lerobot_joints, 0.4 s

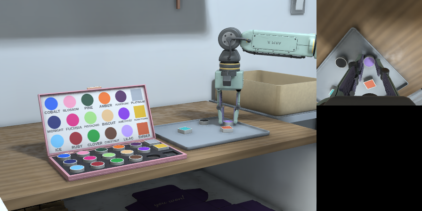R joints 61 101 -83 104 -78 95 -90, 707 -68 30, 0 0 -100, -72 -70 0, 31. Torso joints 550. Base. Camera -332 812 345, 84 -50 -20, -52 -86 -1
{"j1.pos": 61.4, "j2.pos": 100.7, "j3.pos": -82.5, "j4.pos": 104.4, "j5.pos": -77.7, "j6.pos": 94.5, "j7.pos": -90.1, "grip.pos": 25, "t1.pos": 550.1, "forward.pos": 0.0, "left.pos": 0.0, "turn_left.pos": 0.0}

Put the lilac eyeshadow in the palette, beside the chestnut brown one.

{"j1.pos": 60.3, "j2.pos": 102.7, "j3.pos": -79.8, "j4.pos": 104.7, "j5.pos": -75.0, "j6.pos": 96.4, "j7.pos": -90.4, "grip.pos": 23, "t1.pos": 550.1, "forward.pos": -0.2, "left.pos": -0.2, "turn_left.pos": 0.0}
